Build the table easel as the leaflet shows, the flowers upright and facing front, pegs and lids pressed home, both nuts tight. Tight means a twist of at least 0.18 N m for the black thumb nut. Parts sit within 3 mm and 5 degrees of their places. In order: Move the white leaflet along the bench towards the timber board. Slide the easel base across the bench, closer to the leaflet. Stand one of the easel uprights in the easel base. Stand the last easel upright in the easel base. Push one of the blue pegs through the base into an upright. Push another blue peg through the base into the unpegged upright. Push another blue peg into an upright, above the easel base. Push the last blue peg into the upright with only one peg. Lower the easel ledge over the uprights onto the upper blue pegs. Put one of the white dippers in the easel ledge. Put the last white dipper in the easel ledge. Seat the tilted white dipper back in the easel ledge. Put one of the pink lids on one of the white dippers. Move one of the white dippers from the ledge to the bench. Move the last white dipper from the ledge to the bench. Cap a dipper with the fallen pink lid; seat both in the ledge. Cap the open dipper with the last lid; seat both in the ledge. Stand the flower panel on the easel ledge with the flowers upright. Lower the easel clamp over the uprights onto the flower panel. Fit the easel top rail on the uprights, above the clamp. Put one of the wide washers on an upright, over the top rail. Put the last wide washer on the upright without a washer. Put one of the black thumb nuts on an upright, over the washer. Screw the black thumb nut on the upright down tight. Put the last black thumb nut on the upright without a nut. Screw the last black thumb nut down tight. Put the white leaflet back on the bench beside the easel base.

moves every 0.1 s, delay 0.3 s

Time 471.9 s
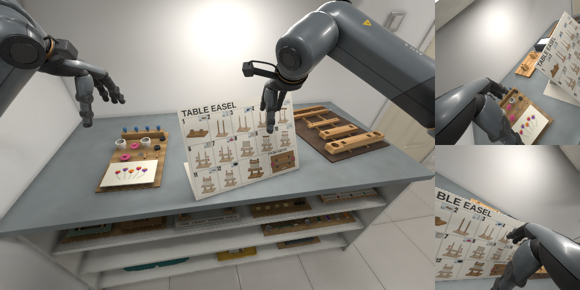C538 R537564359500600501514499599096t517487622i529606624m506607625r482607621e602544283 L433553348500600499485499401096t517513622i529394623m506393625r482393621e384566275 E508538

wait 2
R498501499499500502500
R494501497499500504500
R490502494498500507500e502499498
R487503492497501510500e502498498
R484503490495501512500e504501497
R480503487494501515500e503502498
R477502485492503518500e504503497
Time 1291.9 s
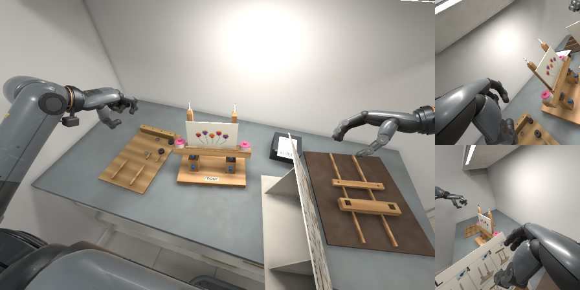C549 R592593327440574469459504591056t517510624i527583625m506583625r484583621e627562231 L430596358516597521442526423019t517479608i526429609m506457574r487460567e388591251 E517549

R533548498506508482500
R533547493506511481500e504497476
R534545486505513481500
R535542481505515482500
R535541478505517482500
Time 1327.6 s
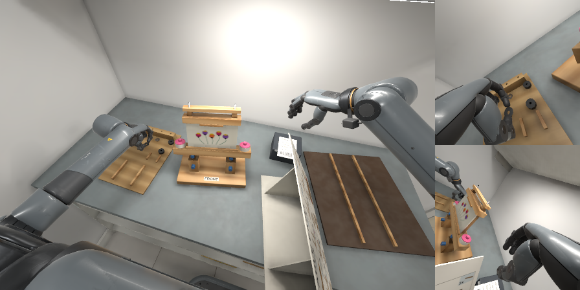C549 R567596357485597521443474578034t517522623i526572625m506573625r485572621e616580247 L427648378503600499482499402007t516471608i525440609m506456565r487459558e397598268 E517549

L525449493503504497500
L527449493503504497500
L529452493502504497500
L531454494502503497500
L535456496503503497500
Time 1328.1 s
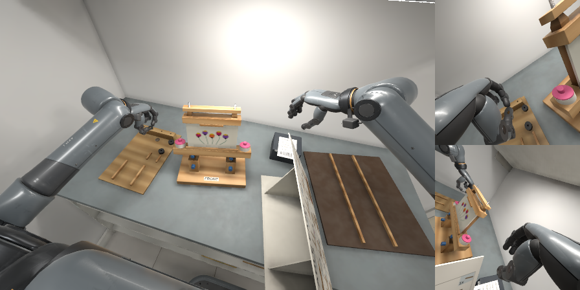C549 R567596357485597521443474578034t517522623i526572625m506573625r485572621e616580247 L440619374508600503474505403007t516471608i525440609m506456565r487459558e393592269 E517549

L539459497503503497500t502496498r500499500
L543464498501503498500
L546468499501503498500
L550474500500502499500
L553480500498502500500
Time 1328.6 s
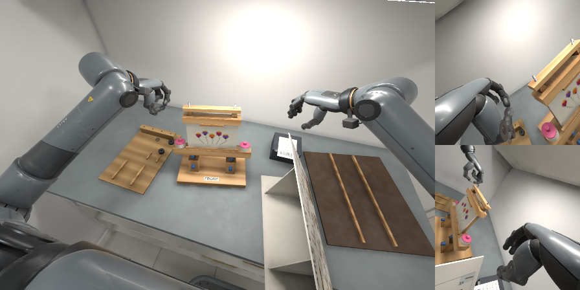C549 R567596357485597521443474578034t517522623i526572625m506573625r485572621e616580247 L458594371514599507469511406007t517471608i525440609m506456565r487458558e395588279 E517549

L554486501496502502500
L556493502494501503500
L557500501492500505500
L556506499489499506500
L550510497489499507500
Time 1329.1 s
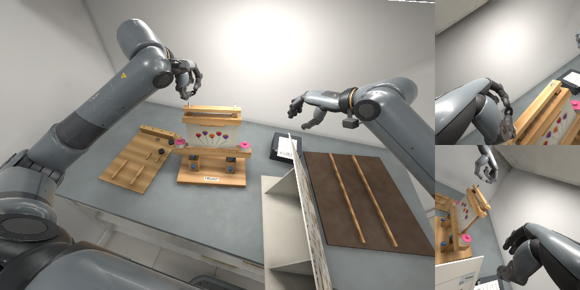C549 R567596357485597521443474578034t517522623i526572625m506573625r485572621e616580247 L486581370513599504465508407007t517471608i525440609m506456565r487458558e407582300 E517549

L539512496490499507500
L525511497492499504500
L512508498496500502500
L504504499499500501500
hold
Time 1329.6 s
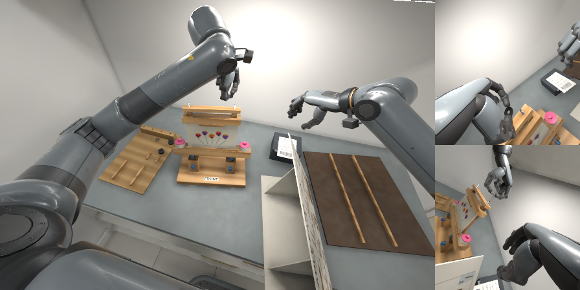C549 R567596357485597521443474578034t517522623i526572625m506573625r485572621e616580247 L513585369501599485466486407007t517471608i525440609m506456565r487458558e432576317 E517549

hold
hold
hold
L499500500
hold
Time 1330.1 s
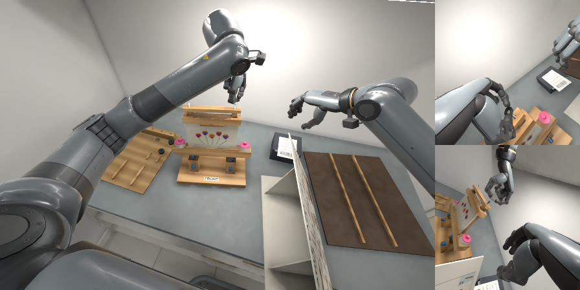C549 R567596357485597521443474578034t517522623i526572625m506573625r485572621e616580247 L517587368499598481467482407007t517471608i525440609m506456565r487458558e436575318 E517549

L499500500
hold
hold
L499500499497500499500
L499502498494499497500
L499504498494499497500
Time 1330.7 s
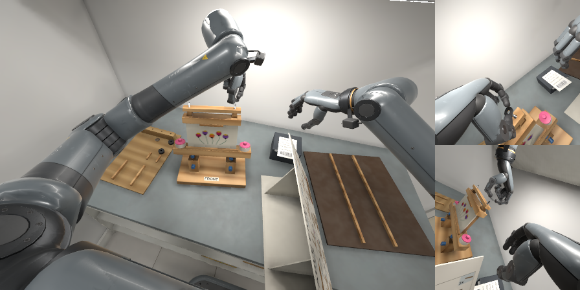C549 R567596357485597521443474578034t517522623i526572625m506573625r485572621e616580247 L516587368499598481467482407007t517471608i525440609m506456565r487458558e435576318 E517549

L499505499495500498500
hold
L500501499
hold
hold
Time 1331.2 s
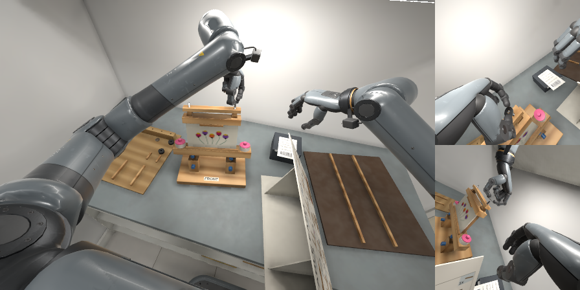C549 R567596357485597521443474578034t517522623i526572625m506573625r485572621e616580247 L516589367502596473467475409007t517471608i525440609m506456565r487458558e436577317 E517549

hold
L500501500
L500502500
L500503499
L500503499
L500504499
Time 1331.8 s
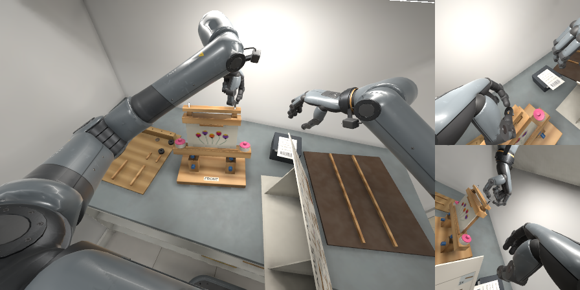C549 R567596357485597521443474578034t517522623i526572625m506573625r485572621e616580247 L516589367502596473467475409007t517471608i525440609m506456565r487458558e436577317 E517549

L500504499
L500503499
hold
hold
hold
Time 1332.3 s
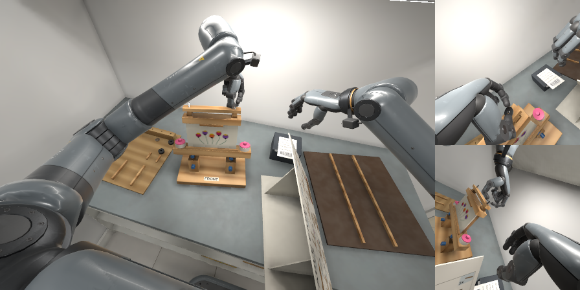C549 R567596357485597521443474578034t517522623i526572625m506573625r485572621e616580247 L516591367502596473467475409007t517471608i525440609m506456565r487458558e435578317 E517549

L500500500
L500501500
L500502499501500500500
L500503499502500500500
L500503499502500500500
L500503498502500500500
L500502499502500500500
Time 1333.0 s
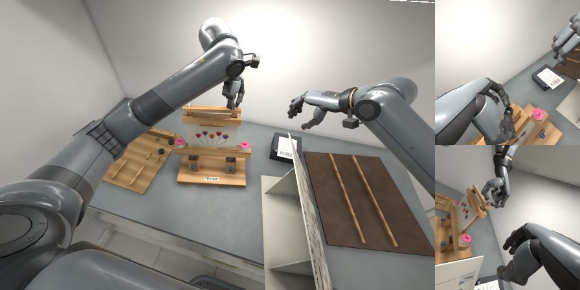C549 R567596357485597521443474578034t517522623i526572625m506573625r485572621e616580247 L516592367502596473467475409007t517471608i525439609m506456565r487458558e435578316 E517549

L500502500
hold
hold
hold
Lt501498499i500502499
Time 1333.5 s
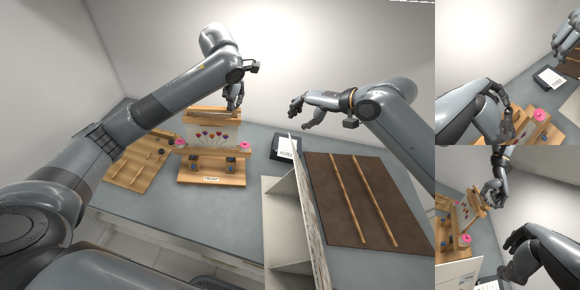C549 R567596357485597521443474578034t517522623i526572625m506573625r485572621e616580247 L516593367502597476467478408007t517471608i525439609m506456565r487458558e434579316 E517549

Lt499500500i500501500
Lt500501500i500499500
Lt500502500i500498500
Lt500503500i500497500
Lt500504500i500494500m500501504r500501504
Lt500502500m500501507r500502506
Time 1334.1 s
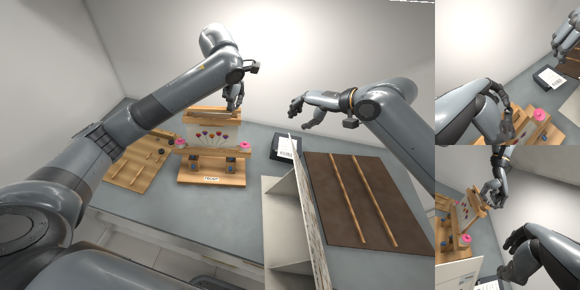C549 R567596357485597521443474578034t517522623i526572625m506573625r485572621e616580247 L516594367502597476467478408007t517472608i525439609m506456565r487458558e434580316 E517549

Lm500501507r500502506
Lm500500505r500501504
Lm500499503r500500503
Lm500499502
hold
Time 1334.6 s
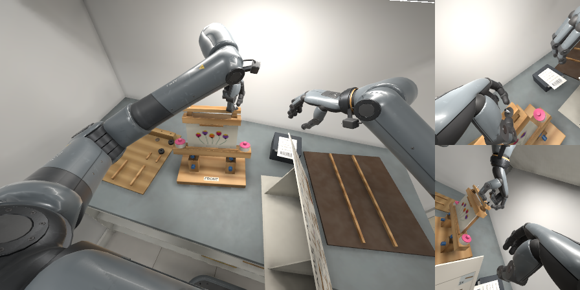C549 R567596357485597521443474578034t517522623i526572625m506573625r485572621e616580247 L516594367502597476467478408014t517475608i526433609m506457571r487460564e434580316 E517549

Lm500500501
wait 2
L500498500
L500495501
L498490503501499500500
L494487506502498501500t500502500i500497500
L486486513504496501500t500503500i500496500
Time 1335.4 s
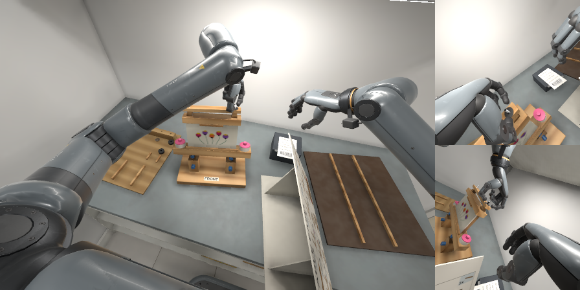C549 R567596357485597521443474578034t517522623i526572625m506573625r485572621e616580247 L516593367502597476467478408014t517475608i526433609m506456575r487460566e434579316 E517549

L476489521507494501500
L465495528510491501500
L457501531512488501500e473498491
L452505531512486501500
L450508529511484501500
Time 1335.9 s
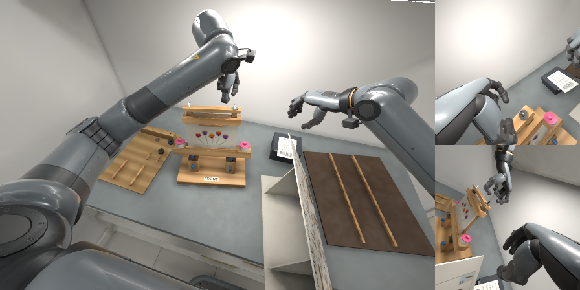C549 R567596357485597521443474578034t517522623i526572625m506573625r485572621e616580247 L510587373502598483473484405018t517478608i526429609m506456575r487460566e431576316 E517549

L450512526509482501500
L450516522506480500500
L449521518503479498500
L449525516501477497500e486506487
L451530514498477497500e491506490
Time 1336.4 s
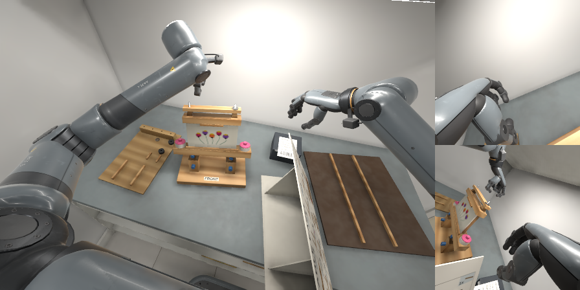C549 R567596357485597521443474578034t517522623i526572625m506573625r485572621e617580247 L485591390503600504501504400019t517478608i526429609m506456575r487460566e418577310 E517549

L453534513496477496500e495507493
L456538512495477496500
L458540511495478496500
L461544510495478497500
L464545509495478498500
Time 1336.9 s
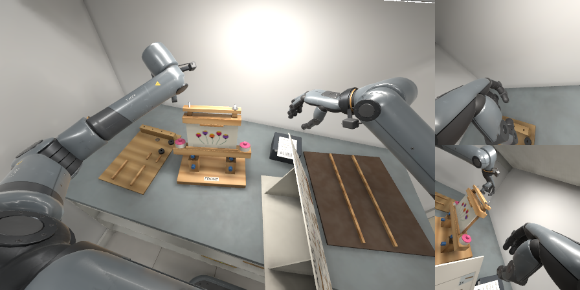C549 R567596357485597521443474578034t517522623i526572625m506573625r485572621e617580247 L458606399506600504542501409019t517478608i526429609m506456575r487460566e412581304 E517549

L468547506496477499500
L473549502497477500500
L479549494497477503500
L485548487498477505500e517511501
L492542482500479506500
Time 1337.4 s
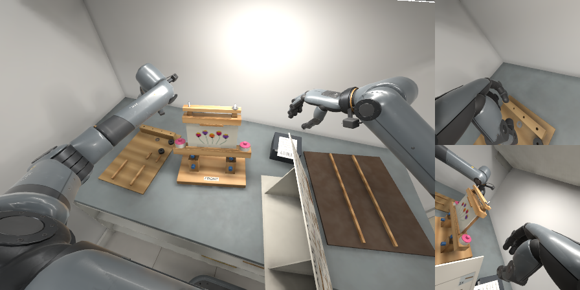C549 R567595357485597521443474578034t517522623i526572625m506573625r485572621e617580247 L437630404512599498576490436019t517478608i526429609m506456575r487460566e417586304 E517549

L497534480500482506500
L501524483500487505500
L502514489500493504500
L501506495500497502500
hold
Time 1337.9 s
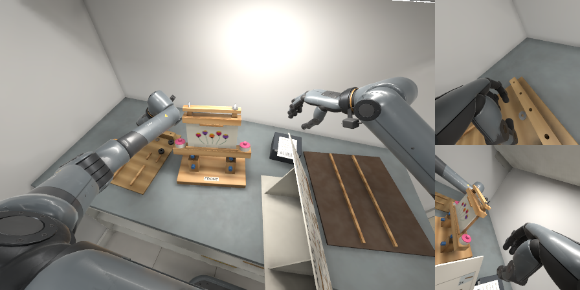C549 R567596357485597521443474578034t517522623i526572625m506573625r485572621e616580247 L429654397505600499596495472019t517478608i526429609m506456575r487460566e425593304 E517549

L500499500
hold
hold
L499502502
L499504504
L499508508
